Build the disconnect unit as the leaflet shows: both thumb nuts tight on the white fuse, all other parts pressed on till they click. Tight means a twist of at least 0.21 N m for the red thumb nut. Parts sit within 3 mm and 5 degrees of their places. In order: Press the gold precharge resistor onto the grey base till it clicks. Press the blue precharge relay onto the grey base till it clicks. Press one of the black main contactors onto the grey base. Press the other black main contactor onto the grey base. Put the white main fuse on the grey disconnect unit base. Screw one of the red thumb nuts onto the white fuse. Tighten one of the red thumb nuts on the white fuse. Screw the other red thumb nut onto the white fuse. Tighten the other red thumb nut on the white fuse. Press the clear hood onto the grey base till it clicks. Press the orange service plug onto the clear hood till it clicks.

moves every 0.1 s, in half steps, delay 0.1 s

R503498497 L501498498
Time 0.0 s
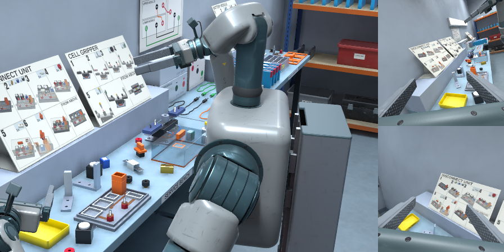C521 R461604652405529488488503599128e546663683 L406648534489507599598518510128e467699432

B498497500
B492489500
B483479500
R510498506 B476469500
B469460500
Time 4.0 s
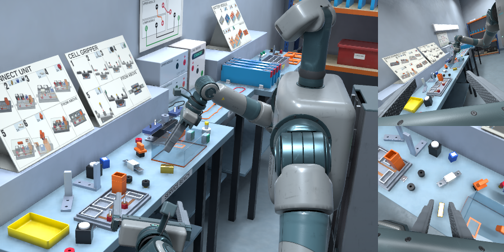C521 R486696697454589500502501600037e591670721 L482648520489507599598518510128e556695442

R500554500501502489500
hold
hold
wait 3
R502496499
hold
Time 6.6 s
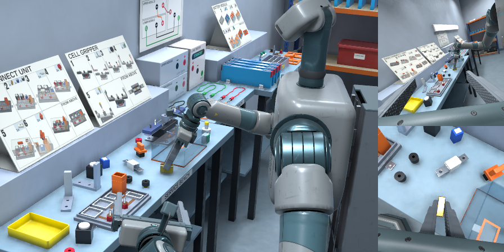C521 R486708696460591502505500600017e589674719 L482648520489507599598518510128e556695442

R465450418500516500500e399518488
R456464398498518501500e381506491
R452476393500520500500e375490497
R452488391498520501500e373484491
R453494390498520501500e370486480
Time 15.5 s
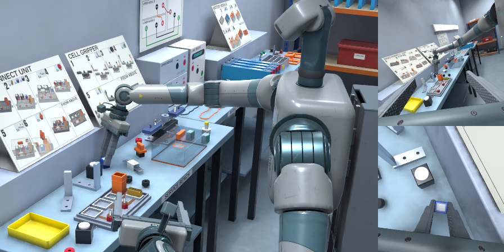C521 R428712704474595481443501582029e531644719 L482648519489507599598518510128e556695442

R502430499
R502396499500496500500
R503378497500492500500
R505370486500486500500
R509376471500482500500
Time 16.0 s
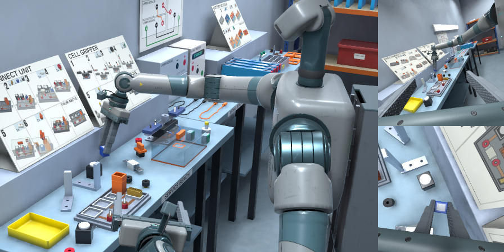C521 R428694704474595481441500581029e531636721 L482648519489507599598518510128e556695442

R517396439500480500500
R523424411500480500500
R529456386500480500500
R530478376499478498500
R531492369499478498500
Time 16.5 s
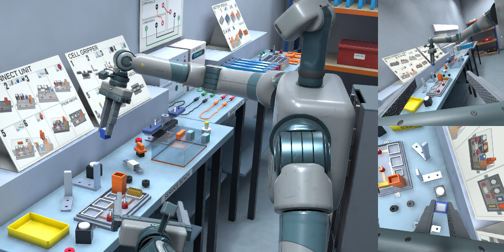C521 R432676688477595478430499571029e529632721 L482648519489507599598518510128e556695442

R533498369499478498500
R533500369498478501500
R535500368498478501500
R533504371498478501500
R532514375499478498500
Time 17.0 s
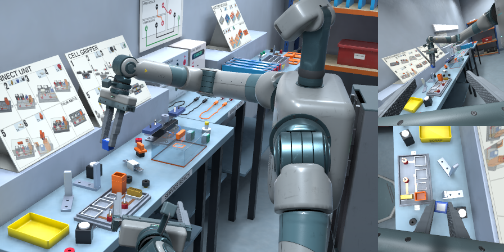C521 R438676662480595475420499560029e524634718 L482648519489507599598518510128e556695442

R528542391499480498500
R523574411498480501500e478538473
R516604444498480501500
R511616472498480501500
R506608492498484501500
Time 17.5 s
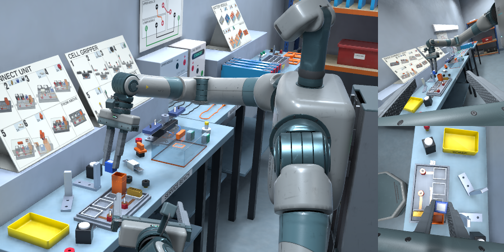C521 R444690639486595472411500545029e519643711 L482648519489507599598518510128e556695442

R504586499
R502552501
hold
R502504499
hold
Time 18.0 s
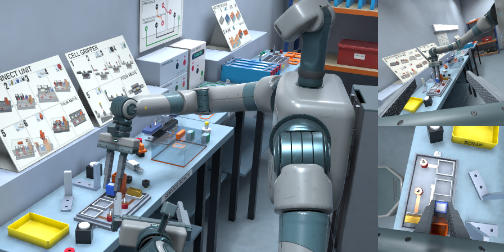C521 R444705639487595470409500540029e520648710 L482648519489507599598518510128e556695442

hold
R502504501
R502510501502500499500
R502514501
R502516501
R502520501
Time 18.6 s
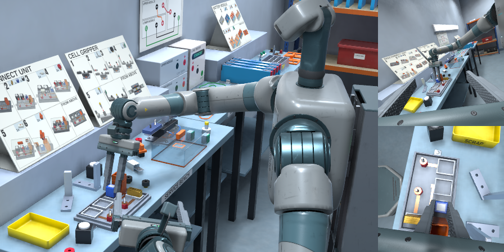C521 R444707639487595471409500541029e520649710 L482648519489507599598518510128e556695442

R502524499
R502526499
R502528499
R502528501
R502518501
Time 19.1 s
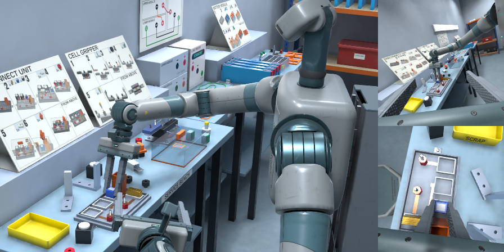C521 R444709639487595471409500540029e521650710 L482648519489507599598518510128e556695442

R502508501
R502496499
R502494499
hold
hold
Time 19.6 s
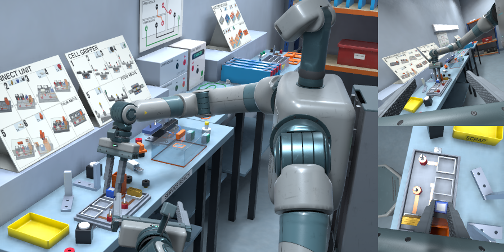C521 R444709639488595471409500540029e520650710 L482648519489507599598518510128e556695442

L504498499
hold
R502494499498500501533
hold
R502498501500500500500
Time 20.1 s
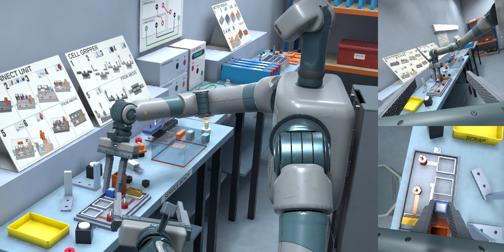C521 R444708639487595471409500540062e520650710 L482648519489507599598518510128e556695442

hold
R502494501
R501468504
R500438506500502500500
R495420514502516499500
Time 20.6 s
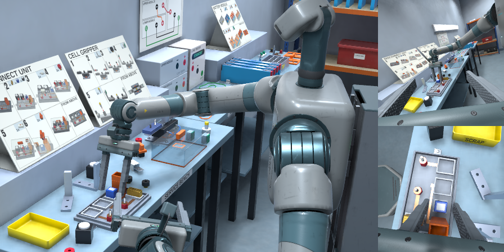C521 R444704639487595471409500541062e520648710 L482648519489507599598518510128e556695442

R491418521504532499500
R484426533506548498500
R479432545508558500500
R472444557507562502500
R470454566507564502500
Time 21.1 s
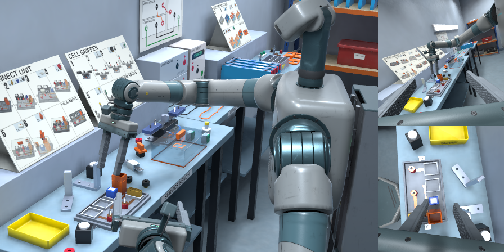C521 R440688647479596481428498569062e519640712 L482648519489507599598518510128e556695442

R466466572505564505500
R465476576504564505500
R463488578502562508500
R463494578501562510500
R463500578499562513500
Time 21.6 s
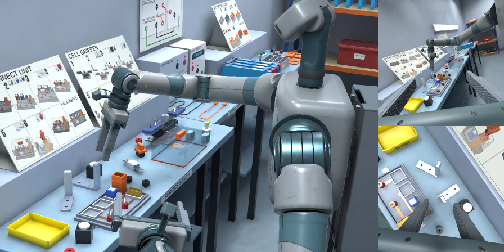C521 R432684663469595495468494595062e520638714 L482648519489507599598518510128e556695442

R463506578500562515500
R465516576498562517500
R468526571498562517500
R472540564497562519500
R475550554495558520500
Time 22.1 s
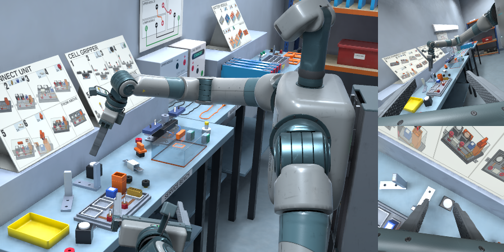C521 R424688679460591511515495599062e523642715 L482648519489507599598518510128e556695442

R484558540496546518500
R490556525497532513500
R497538511498518509500
hold
hold
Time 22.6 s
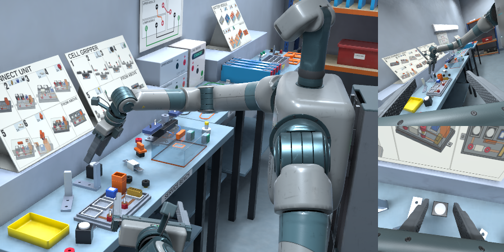C521 R421698685456588518538500592062e525648714 L482648519489507599598518510128e556695442

R502498499
hold
R502504499
R502528499
R502556499
R502570499
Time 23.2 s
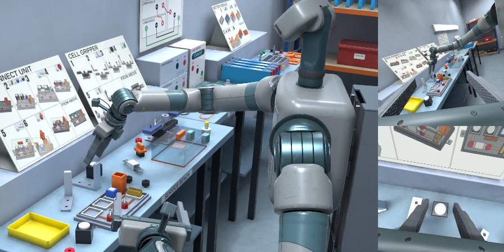C521 R421701685455588518539500592062e525650713 L482648519489507599598518510128e556695442

R502564501e504522493
R502538499
hold
R502502499
R502500501
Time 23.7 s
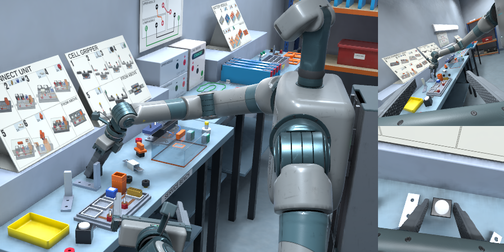C521 R421711685455588518538500592062e526653712 L482648519489507599598518510128e556695442

hold
R502498501502500499460
R502498499502500499460
R502496499500498500460
R502498499500500500490
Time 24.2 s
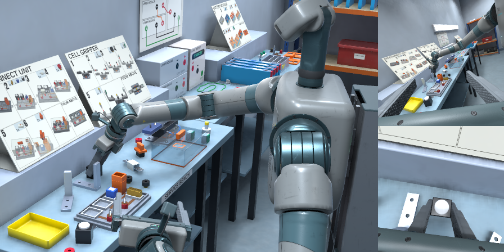C521 R421711685456588519538499592043e526653712 L482648519489507599598518510128e556695442

R502492499500500500490
R502464499500500500490
R502430499500498500500
R501402498501488502500
R502394491500478500500
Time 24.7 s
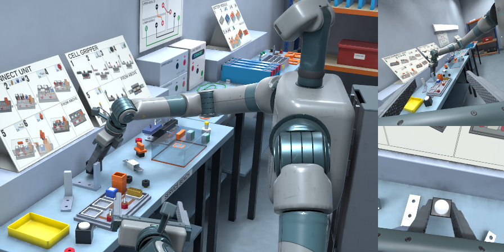C521 R421705685456588518538499593044e526651713 L482648519489507599598518510128e556695442

R502398483500466500500
R504406468500460500500
R508424444500456500500
R510440425500454500500
R513462409500452500500
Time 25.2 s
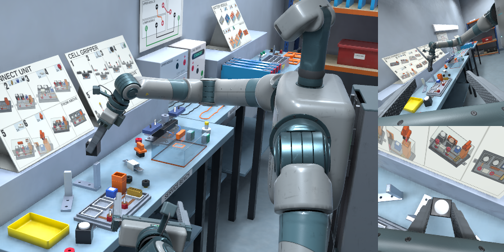C521 R422684676452588505508499600044e525641717 L482648519489507599598518510128e556695442

R512478401498452501500
R514490399498454501500
R515494396498454501500
R517498396500454500500
R517498396500452500500e471500479
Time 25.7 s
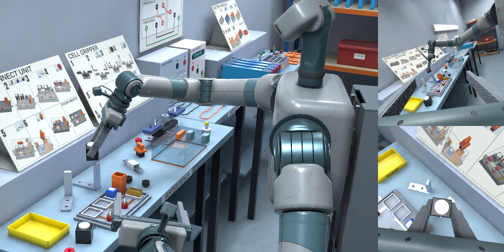C521 R424682656453588489476499597044e522641715 L482648519489507599598518510128e556695442

R518498398500452500500
R518498400500454500500
R518498398498454499500
R518498398498454499500
R518502400500454500500
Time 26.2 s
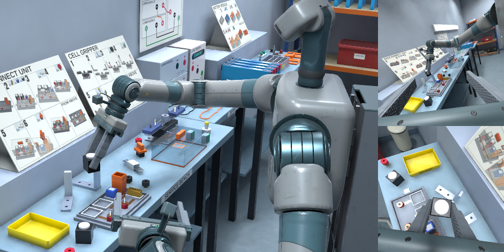C521 R428682632461588472441500581044e514642708 L482648519489507599598518510128e556695442

R519512404500454500500
R518530412500454500500
R517550425498452501500
R514570446498452501500
R512582468500456500500
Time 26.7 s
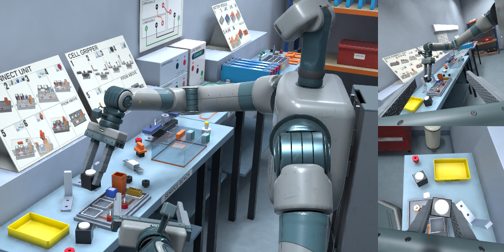C521 R431690613474588460416500555044e508647700 L482648519489507599598518510128e556695442

R508582485500466500500
R505572496500478500500
R504548501
hold
hold
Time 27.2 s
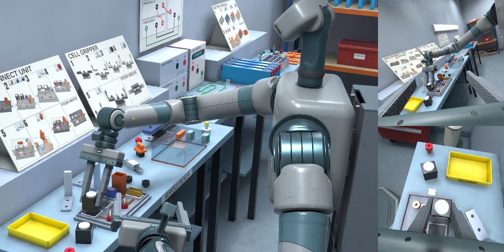C521 R432704611481588456408500540044e508653697 L482648519489507599598518510128e556695442

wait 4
R503496503
hold
hold
hold
R502502501499500502500
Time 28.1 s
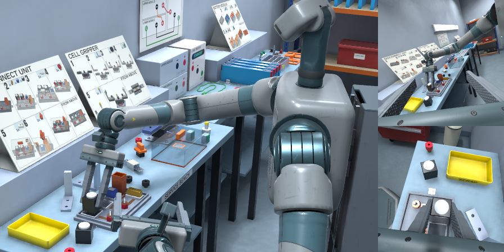C521 R432704612481588456408500540044e509653697 L482648519489507599598518510128e556695442

R502508499
R502514499
R502516499
R502518501
R502520501
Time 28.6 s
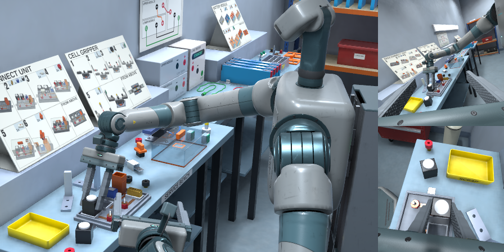C521 R432707611480587456409500540044e509655697 L482648519489507599598518510128e556695442

R502520501
R502518501
hold
hold
R502504501
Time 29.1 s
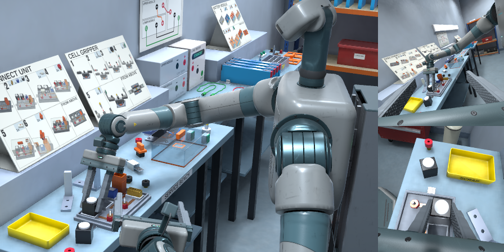C521 R432708611480587455408499540044e510656697 L482648519489507599598518510128e556695442

R503490503
R503486503
hold
hold
hold
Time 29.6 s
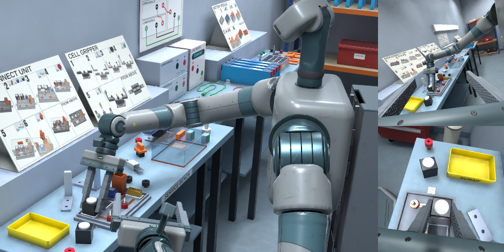C521 R432708611480587455408500540044e510656697 L482648519489507599598518510128e556695442

hold
R503488503500500500514
hold
hold
hold
R502496499
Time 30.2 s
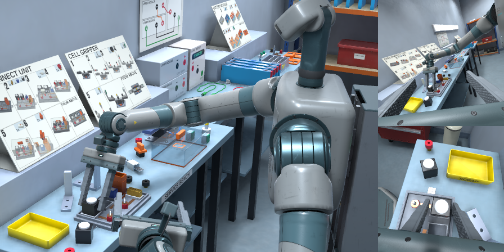C521 R432707612480587455408499540058e510655697 L482648519489507599598518510128e556695442

R503470495
R502442493500504500500
R501430489503518497500
R500434484505532495500
R501444475506544492500
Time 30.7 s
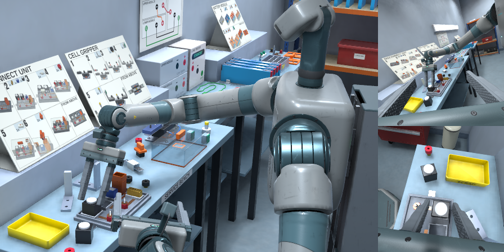C521 R432700611479587456410500543058e508652697 L482648519489507599598518510128e556695442

R499450467507548494500
R499460459505550495500
R499468452505550496500
R502480446503550497500
R501486444504550499500
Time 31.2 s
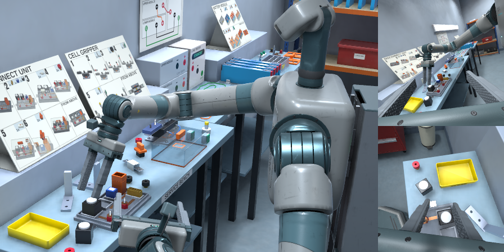C521 R431689602469591471433501574058e499647688 L482648519489507599598518510128e556695442

R499494444502552501500
R499500444502552501500
R501506444501550504500
R502512446499550504500
R501522450498550507500
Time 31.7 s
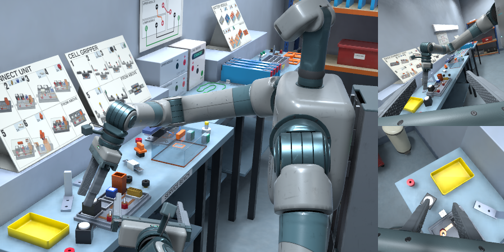C521 R431689589460591486466499594058e491650672 L482648519489507599598518510128e556695442

R501532458498550507500
R502540470498542507500
R501544481500532506500
R502532491499520504500
hold
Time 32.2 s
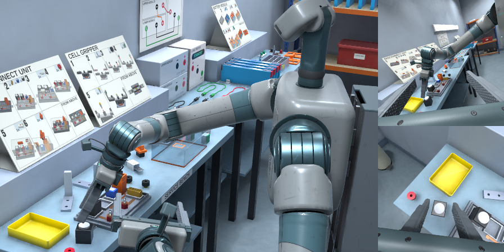C521 R431696582454589498495500600058e489656661 L482648519489507599598518510128e556695442

R502502501
hold
hold
R501528502
R501556504
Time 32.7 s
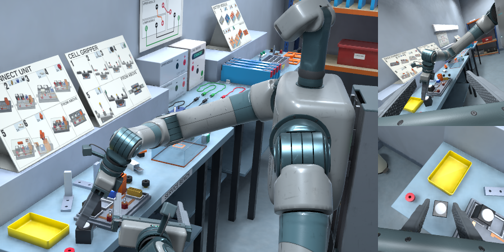C521 R431699581453588500500500600058e489658660 L482648519489507599598518510128e556695442

R501572504
R501564504
R502540501e507512502
Re502504501
hold
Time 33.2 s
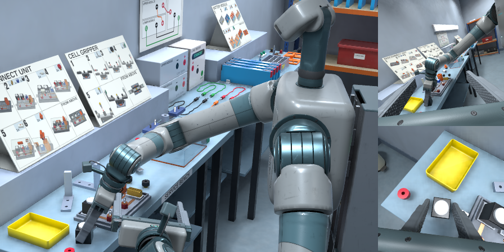C521 R431711582453588500500500600058e492663660 L482648519489507599598518510128e556695442

hold
R502498501500500500460
R502498501500500500460
R502498501500500500460
R502498501501500502490
R502492501500500500490
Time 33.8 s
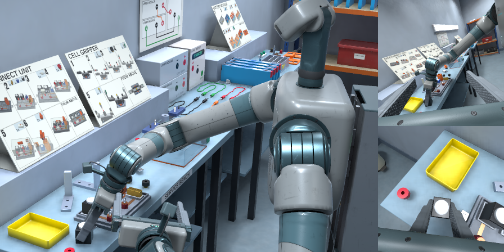C521 R431711582453588500500500600040e492663660 L482648519489507599598518510128e556695442

R502464501500500500490
R501428502
R502392506500506500500
R506376513500512500500e461414502
R508378537500518500500e465394524
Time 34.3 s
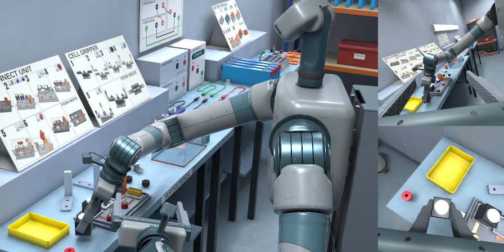C521 R431699582453588501501500600040e488655660 L482648519489507599598518510128e556695442

R512392565500520500500e478392549
R517426599500522500500e501406579
R519458623500524500500e520428596
R521482637500524500500e537456604
R521496639499524498500e548484601
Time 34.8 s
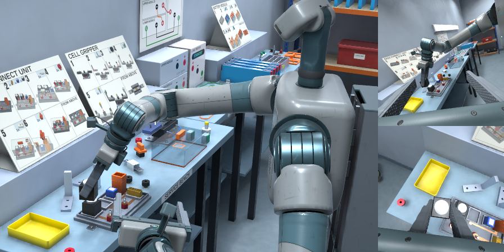C521 R433682600453588508517500599040e489637677 L482648519489507599598518510128e556695442

R522514635499524498500e554502591
R521536623502524499500
R518570597502524499500
R512596565502522499500
R508600535500518500500
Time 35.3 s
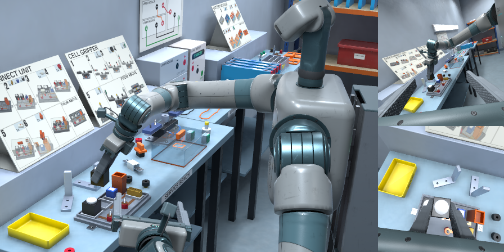C521 R437690625456589516534500594040e500642692 L482648519489507599598518510128e556695442

R504586515
R504552505
hold
hold
hold
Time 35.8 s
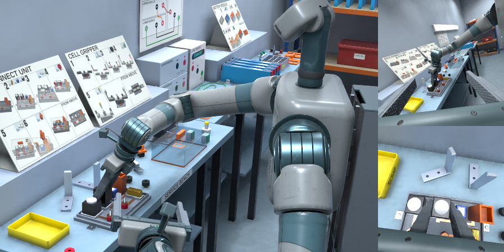C521 R437704628457588519540500592040e502649692 L482648519489507599598518510128e556695442

hold
R502504499500502500500
R502510499
R502516499501502502500
R502518499
R502520501
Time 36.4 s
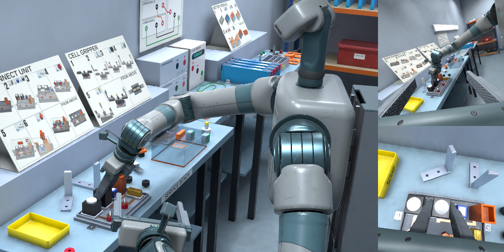C521 R437706628457588519541500591040e503650692 L482648519489507599598518510128e556695442

R502522501
R502520501
R502520501
R502522501
R502518501
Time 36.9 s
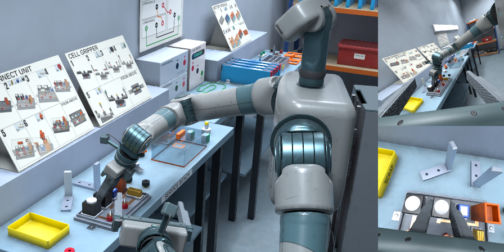C521 R437708628456588520541500591040e503652692 L482648519489507599598518510128e556695442

R502504501
R502492501
R502490501
hold
hold
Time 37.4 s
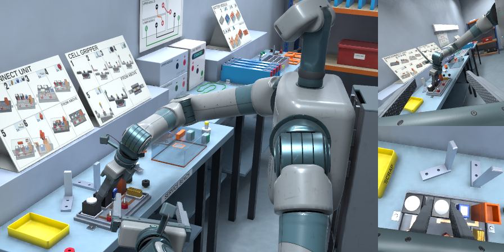C521 R437708628456588519541500591040e503652692 L482648519489507599598518510128e556695442

hold
hold
R502490501499500498512
hold
hold
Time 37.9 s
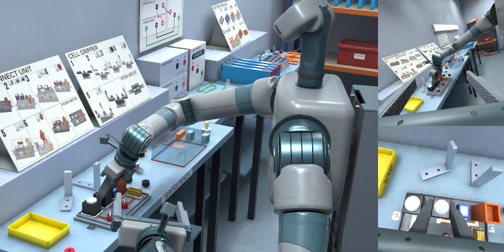C521 R437708628456588519541500591051e503651692 L482648519489507599598518510128e556695442

hold
R502496501e496492499
R502468501e492480500
R503434503500502500500e486462504
R506408515500506500500
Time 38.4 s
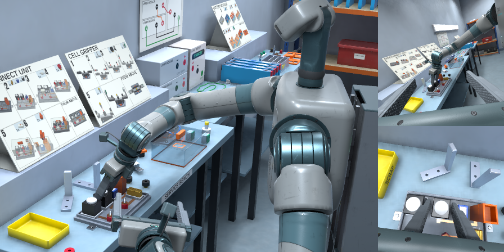C521 R437704628457588519541500591052e502648692 L482648519489507599598518510128e556695442

R511400534499512498500
R521424569499516498500
R525458601498518499500
R532484624498518499500
R532496632499518498500
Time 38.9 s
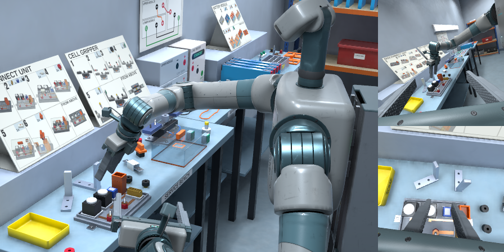C521 R440689641460589523550500587052e508640702 L482648519489507599598518510128e556695442

R533498630499518498500e577480576
R533498628499518498500
R533498628500518500500
R533498628500518500500
R533500630500518500500
